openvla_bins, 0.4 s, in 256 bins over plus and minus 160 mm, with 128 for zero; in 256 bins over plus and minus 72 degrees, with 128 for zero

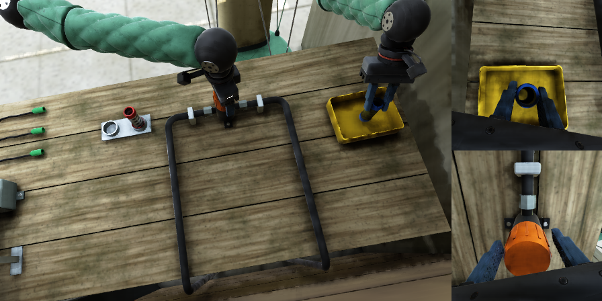R -5 -138 809, 7 31 95, -39 -87 32, 75. L 383 -115 765, 3 77 64, -100 -3 7, 31. Camera 809, -6 -32 -95

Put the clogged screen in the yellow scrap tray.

125 113 81 124 129 129 173 129 131 137 128 128 128 46
